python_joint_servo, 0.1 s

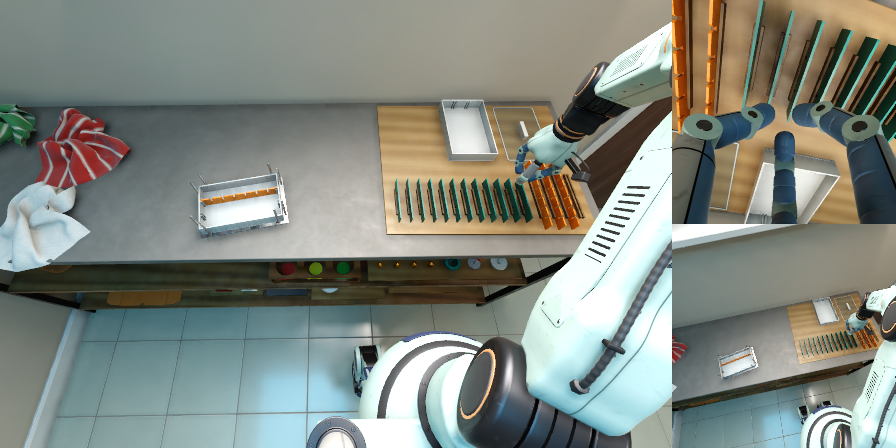R joints 30 39 95 4 42 -108, 458 -264 113, -1 1 -100, 26 97 1, 18, tips 0 -17 147, 14 8 146, -15 9 146. Torso joints 308. Base. Camera 31 209 739, 43 -1 -90, -1 -100 0
arm.servo_j([0.516, 0.688, 1.653, 0.076, 0.738, -1.879])
arm.gripper.move(0.018)
arm.move_thumb(0.000, -0.017, 0.147)
arm.move_index(0.014, 0.008, 0.146)
arm.move_middle(-0.015, 0.009, 0.146)
torso.move(0.308)
base.move(0.000, 0.000, 0.000)

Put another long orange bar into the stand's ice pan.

arm.servo_j([0.596, 0.744, 1.547, 0.075, 0.781, -2.042])
arm.move_index(0.014, 0.008, 0.147)
